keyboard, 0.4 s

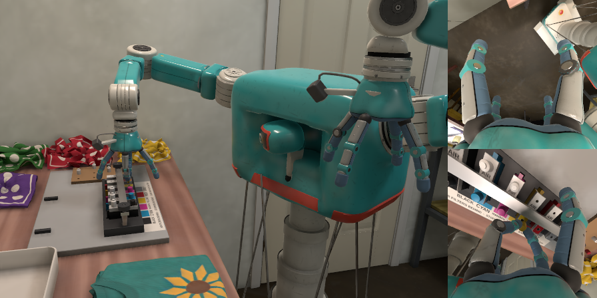R -247 395 987, 0 100 -1, -10 1 99, 6, tips 0 -9 122, 75 0 122, 0 10 123, -75 0 122. L 216 187 524, 0 100 -1, -64 1 77, 126, tips 0 73 123, 73 0 123, 0 -73 123, -73 0 123. Base. Camera 488, 1 30 95, 100 -3 0

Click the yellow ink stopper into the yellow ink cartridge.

R> d1 f4 x6
